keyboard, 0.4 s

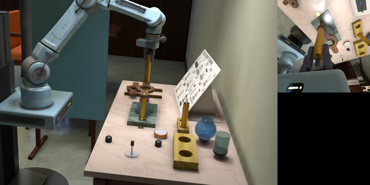R 92 431 1656, 0 100 0, 91 0 -42, 25. Camera 702, 3 35 94, 100 -7 0

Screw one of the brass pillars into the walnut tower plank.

> a6 f1 s6 e41 z15
